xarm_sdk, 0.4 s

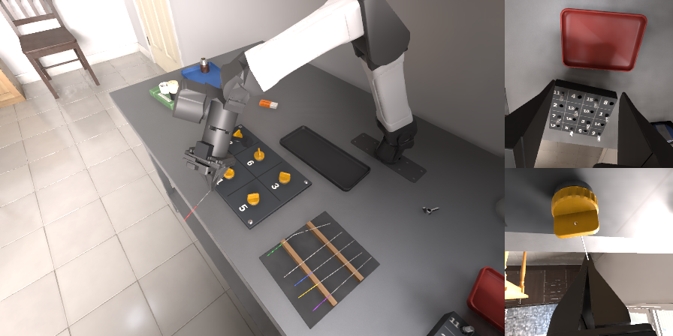R 510 -487 37, 56 23 -80, -41 91 -3, 0. L 259 47 138, 2 -4 -100, 4 100 -3, 75. Camera 646 -159 496, -40 -52 -75, -78 62 -1
right.set_servo_cartesian([510.1, -487.1, 37.5, -177.7, 37.3, -154.4])
right.set_gripper_position(0)
left.set_servo_cartesian([259.2, 47.4, 138.1, -178.0, 1.3, 177.5])
left.set_gripper_position(850)

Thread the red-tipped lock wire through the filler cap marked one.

right.set_servo_cartesian([507.1, -489.4, 38.4, -177.6, 37.3, -154.4])
